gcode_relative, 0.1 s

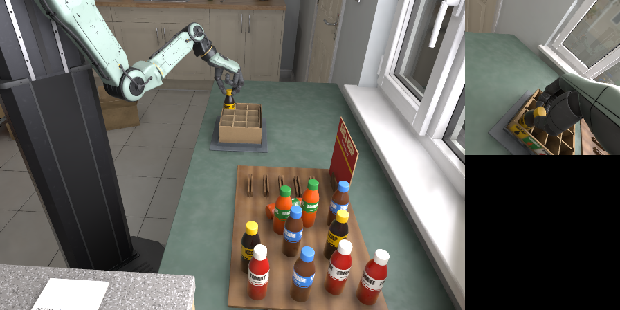R 28 610 937, 3 4 -100, 64 77 5, 17, tips 20 38 148, 31 74 150, 9 73 150, -13 52 68. Base. Camera 944 -266 1467, -59 58 -55, 70 72 1

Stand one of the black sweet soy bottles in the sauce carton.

G91 G1 X-0.1 Y0.4 Z0.1 A0.0 B0.0 C0.0 S3.3
M100 (thumb) 0.0 -14.0 4.0
M100 (index) 2.0 6.0 2.0
M100 (middle) 1.0 7.0 3.0
